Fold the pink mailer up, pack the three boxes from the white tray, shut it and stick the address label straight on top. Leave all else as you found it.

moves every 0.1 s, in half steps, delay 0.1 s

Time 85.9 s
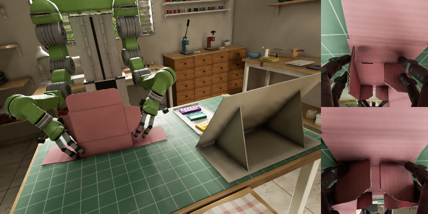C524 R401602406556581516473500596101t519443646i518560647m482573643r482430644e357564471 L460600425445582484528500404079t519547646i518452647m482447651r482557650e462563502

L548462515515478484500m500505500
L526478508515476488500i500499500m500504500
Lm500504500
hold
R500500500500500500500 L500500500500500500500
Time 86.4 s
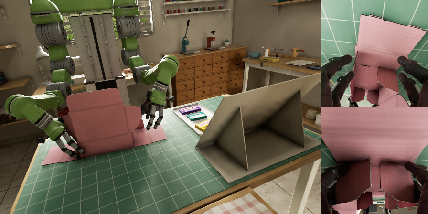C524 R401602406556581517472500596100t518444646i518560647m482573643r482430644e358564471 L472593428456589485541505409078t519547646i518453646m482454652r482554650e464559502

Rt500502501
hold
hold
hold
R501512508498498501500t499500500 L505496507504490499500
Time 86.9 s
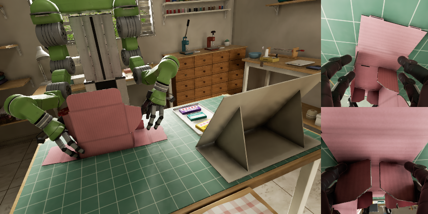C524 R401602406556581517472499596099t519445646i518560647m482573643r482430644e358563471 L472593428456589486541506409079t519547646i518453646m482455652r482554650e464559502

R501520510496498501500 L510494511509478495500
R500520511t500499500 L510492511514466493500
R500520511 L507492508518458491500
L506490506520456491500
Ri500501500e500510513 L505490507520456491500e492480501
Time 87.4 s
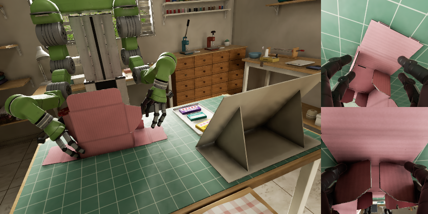C524 R401602406555582517472500596099t518444646i518560647m482572643r482430644e358563471 L474592430462591485558510419079t519547646i518453646m482455652r482554650e462559503

Rt500499500 L505492507522456490500
L505494507522456490500
Rt501498500 L505494507521456493500
L504492505519458493500
L501494504511474494500
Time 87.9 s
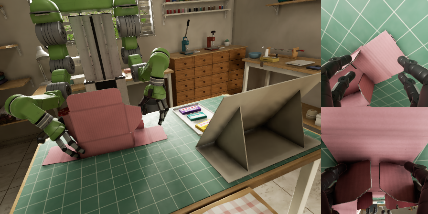C524 R401602406556581517472499596099t518444646i518560647m482572643r482429644e358564471 L476590432477597491588517457079t519547646i518453646m482455652r482554650e461556503

L501498502
L501500502502500499500
hold
Rt501498500i500502500
Rm500477506r500521505
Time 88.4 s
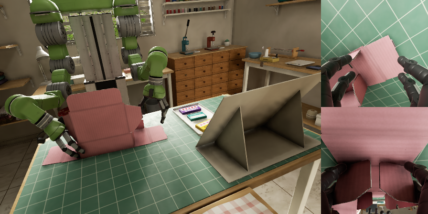C524 R401602406556581517472500596100t518444646i518560647m482572643r482429644e358564471 L477589432480598494593517468079t519547646i518453646m482455652r482554650e460554502

Rm500505500r500498501
Rr500499502
Rm500505499
Rm500504498r500502502
Rm500501499r500503502
hold
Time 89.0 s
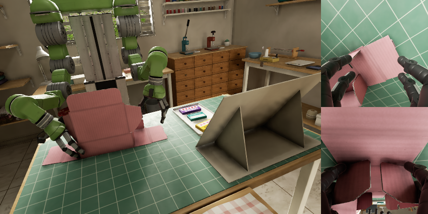C524 R401602406555582516472500596100t518443646i518559646m482579642r482423643e358564471 L477589432480598494593517468079t519547646i518453646m482455652r482554650e460554502

hold
hold
hold
L496502501491518505500
Re499510509 L494504502484538508500e501496515
L497506503480546509500
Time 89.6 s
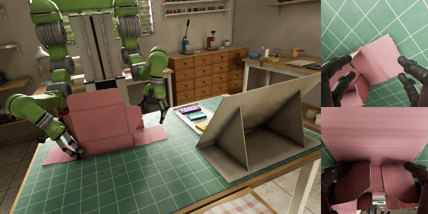C524 R401602406555582516472500596100t518443646i518559646m482580641r482422643e358564471 L476590432477597492589518459079t519547646i518453646m482455652r482554650e460555503

L496506501480544509500
L494506502480544509500
L494504502479544507500
L494506502480544509500
Re499510509 L494508502482544509500e506490500
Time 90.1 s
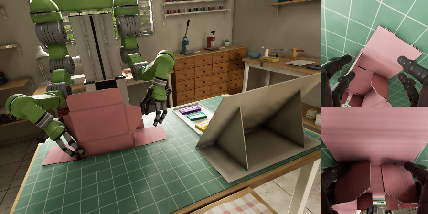C524 R401602406555582516472500596100t518443646i518559646m482580641r482422643e358564471 L475591432465593486563513423079t519547646i518453646m482456652r482554650e461555506

L494508500480544509500
L489510500480544509500
L483518500481538511500
L474524499484530514500
L466532495490518514500
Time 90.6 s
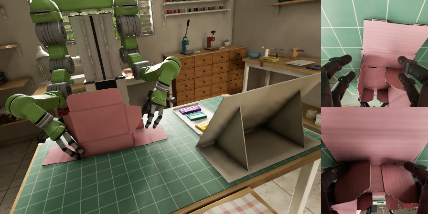C524 R401602406555582516472500596100t518443646i518559646m482580641r482422643e358564471 L471595432451586487528502404079t519547646i518453646m482456652r482554650e463554505

L463534492494506513500
L476524485
L490510478
L495502474
L497500474
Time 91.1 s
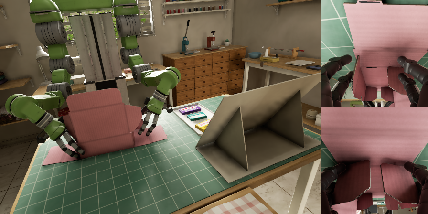C524 R401602406555582516472500596100t518443646i518559646m482580641r482422643e358564471 L465601428444582487523500403079t519547646i518453646m482455652r482554650e463557504

L494500477
Rm500495502r500503500 L489500481m500504500
Rm500492503 L486500486m500505500
Rm500489504r500504500 L485502488
Rm500488504r500505501 L481500490e496510495
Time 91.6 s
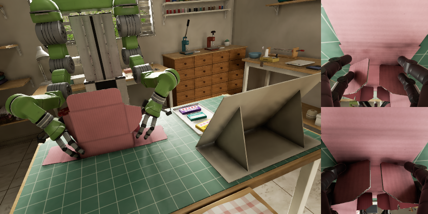C524 R401602406555582516472500596100t518443646i518559646m482577642r482423643e358564471 L463601423444582487523500403079t519547646i518453646m482455651r482554650e463557500

Rr500505502e499504509 L478500493e495518498
Rm500493502r500505503 L475500494e491516499
Re500502511 L468500494r500499500e491516499
Re499504509 L461500493e489520500
Rm500504499r500500501e501502508 L461500491e490518497
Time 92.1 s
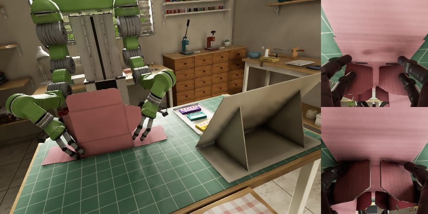C524 R401602406555582516472500596100t519443646i518559646m482573643r482424643e358564471 L458601421444582486524500403079t519547646i518453646m482458651r482555650e462560499

Rm500506498r500501501 L466500493m500497500
Rm500506498r500502502 L471500496m501496500r501500500
Rm500502500r500505503 L480500497m501497500r501500500
Rm500496502r500508504 L487500498
Rm500490504r500511504 L492500503
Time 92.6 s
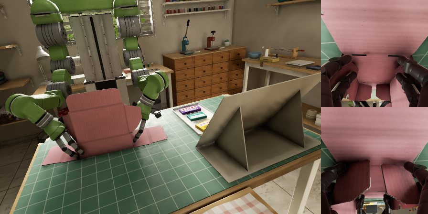C524 R401602406555582516472500596100t519443646i518559646m482583640r482421643e358563471 L451601419444582486523500403079t519548646i518453646m482459652r482549651e460563499

L496500506
L496500508r500498500
Rr500501500 L500500506r500495500
L510500505r500493500
L523500505r500494500
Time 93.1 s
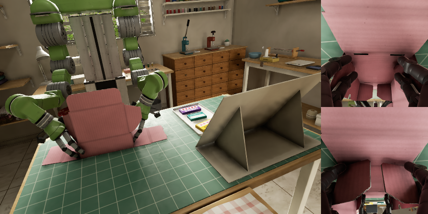C524 R401602406555582516472500596100t518443646i518559646m482579641r482423643e358563471 L451601420444582486523500403079t519548646i518453646m482460652r482546651e459563500

L536500504m500498500r501498500
Rr500504502 L543498506m500497500r500497500
Rr500506502 L551490507r500498500
L558480507502500495500
L561468510507492489500
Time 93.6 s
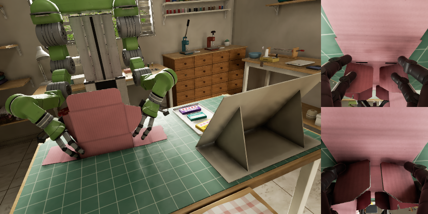C524 R401602406555582516472500596100t518443646i518559646m482577642r482424643e358563471 L462600422444582486523500403079t519548646i518453646m482458652r482540651e463561499

L555460512511484483500
L538468512517472483500
L520478510520462484500
L512486509521458488500
L507490508521456488500
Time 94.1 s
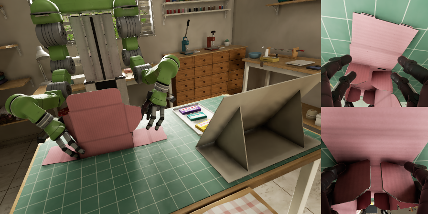C524 R401602406555582516472500596100t518443646i518559646m482576643r482425643e358563471 L473592424457589486542507410079t519548646i518453646m482457652r482540651e465557498

L506492506521456488500
L506494504520456491500
L504494505520456491500e493488498
Re500512506 L505494507520456491500e491476499
Re499514504 L506492506520456491500e493470498
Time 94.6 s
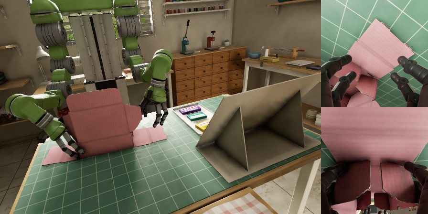C524 R401602406555582516472500596100t518443646i518559646m482576643r482425643e358563471 L475590426473596490579516440079t519548646i518453646m482457652r482540651e463556499

Re499514509 L504494505520458491500e494472496
L503496503513474493500
hold
hold
L500498500
Rm500505498r500494498
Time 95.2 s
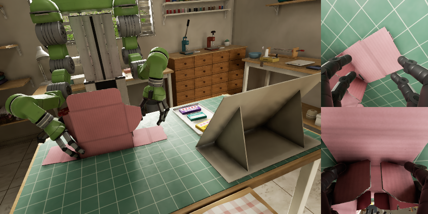C524 R401602406555582516472500596100t518443646i518559646m482576643r482425643e358564471 L477589427480598495591517463079t519548646i518453646m482457652r482540651e461551499

Rm500509496r500490495
Rm500511494r500487493
Rm500509495r500489493
Rm500503498r500494497
Rm500496502r500503502
